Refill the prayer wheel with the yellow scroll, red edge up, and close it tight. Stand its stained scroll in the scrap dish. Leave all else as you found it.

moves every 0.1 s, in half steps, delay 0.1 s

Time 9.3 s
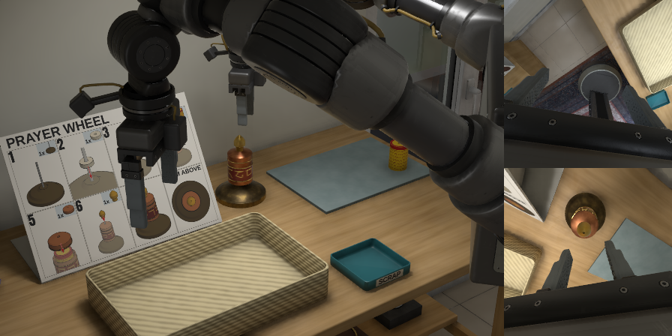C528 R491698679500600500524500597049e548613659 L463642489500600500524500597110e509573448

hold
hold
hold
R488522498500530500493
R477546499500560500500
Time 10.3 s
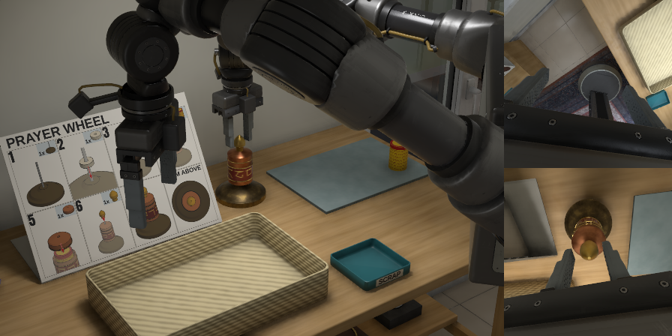C528 R486713679501600500579500561042e541628655 L463642489500600500524500597110e509573448

hold
hold
hold
R502500501
R504500501
hold
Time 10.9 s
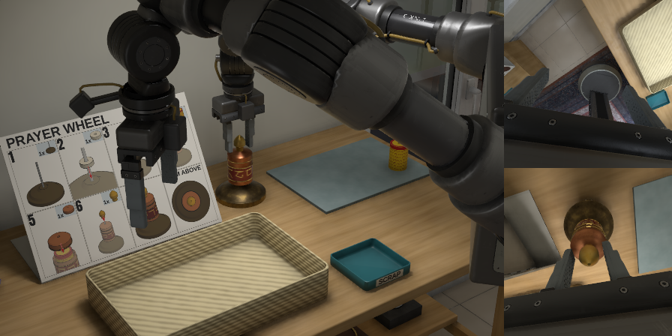C528 R486716679500600500586500551042e542631656 L463642489500600500524500597110e509573448

hold
hold
hold
R500502500500500500460
R500502500500500500460
R500502500500500500460
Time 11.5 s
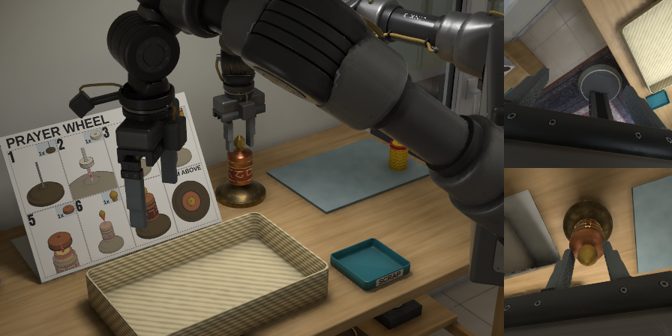C528 R487716679500600500586500551042e542631656 L463642489500600500524500597110e509573448

R500502500500500500465
hold
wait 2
R500506500
R500506500500476500500
R500506500500432500500
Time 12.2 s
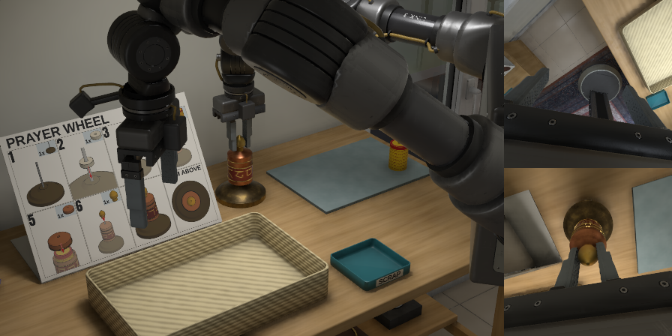C528 R487716679499600500585500552026e542631656 L463642489500600500524500597110e509573448

R500506500501394498500
R500506500501378498500
R500506500501378498500e497488501
R500506500501378498500
R502506501501378498500e498498499
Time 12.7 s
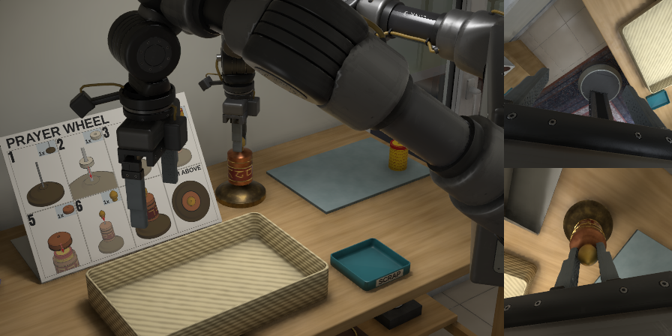C528 R487716679499600500514500599026e542628656 L463642489500600500524500597110e509573448

R502506501501376498500
R500506500500376500500e499498502
R500504500500378500500e499498502
R500504500500378500500e499498502
R500504500500378500500e499496502
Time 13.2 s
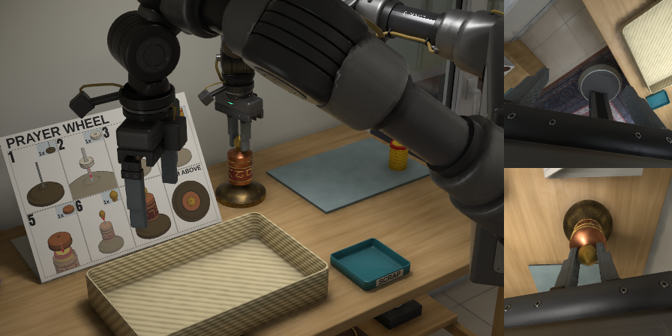C528 R487715679500600500423500564026e542628656 L463642489500600500524500597110e509573448

R500504500500376500500e499494502
R500504500500376500500e500496500
R500504500500378500500e500496500
R500504500500380500500e500496500
R500504500500378500500e500496500
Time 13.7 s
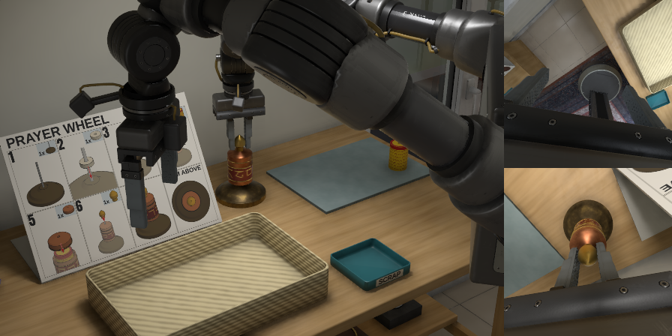C528 R487715679500600500406500466026e542628655 L463642489500600500524500597110e509573448

R500502500500378500500e499500502
R500502500500378500500
R502502501500378500500e503494503
R502502501500376500500
R502502501500378500500e503496503
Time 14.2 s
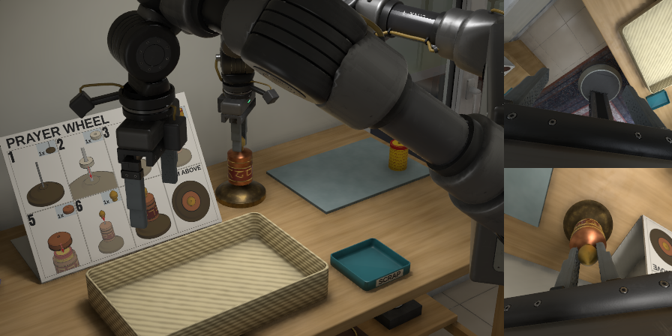C528 R487715679500600500480500402026e542628655 L463642489500600500524500597110e509573448

R500502500500378500500e500500500
R500502500500378500500
R500502500500378500500e500498500
R500502500500380500500
R500500500500402500500
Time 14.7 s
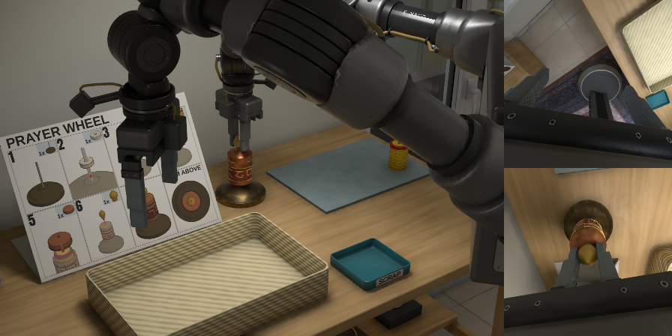C528 R487715679500600500574500432026e542627656 L463642489500600500524500597110e509573448

R500502500500446500500
hold
hold
R502502501500500500500
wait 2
R500502500500500500515
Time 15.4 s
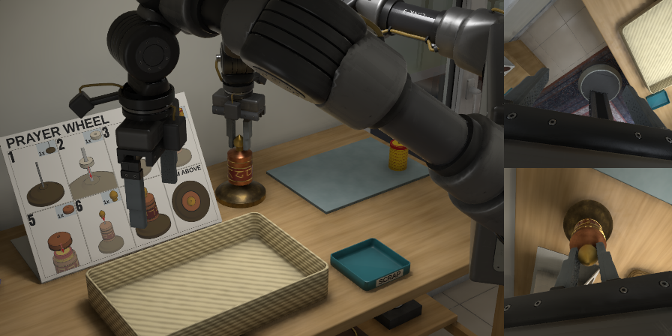C528 R487715679500600500592500461026e542626656 L463642489500600500524500597110e509573448

R500502500500500500510
hold
hold
R500502500500508500500
R501500498500546500500
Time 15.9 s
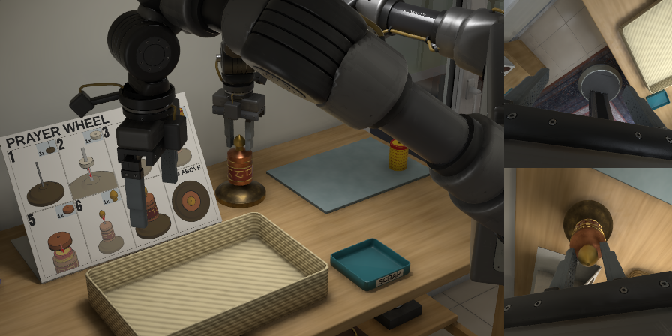C528 R487715679500600500592500461036e542626656 L463642489500600500524500597110e509573448

R500500500500590500500
R500502500500616500500
R500504500500622500500
R500502500500622500500
R502502501500624500500e500508500
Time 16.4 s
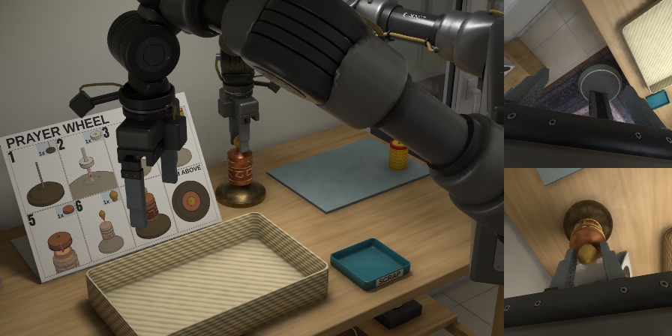C528 R487715679500600500536500407036e541630656 L463642489500600500524500597110e509573448

R501502498500622500500e499500502
R501502498500622500500e502496501
R500502500500622500500e499494502
R500500500500624500500e499492502
R500502500500624500500
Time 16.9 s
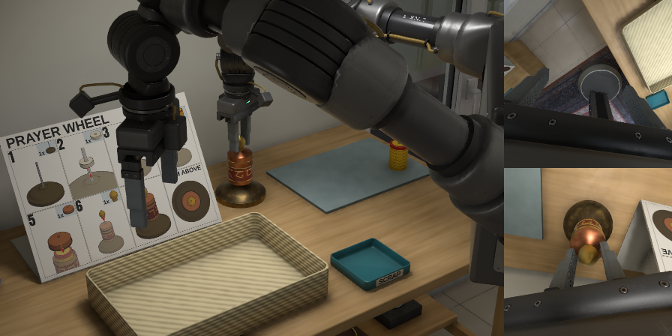C528 R487715679500600500438500422036e541632655 L463642489500600500524500597110e509573448

R500502500500624500500e500496500
R500504500500622500500e502494501
R500502500500622500500e501490503
R500502500500622500500e499496502
R500500500500624500500e499494502
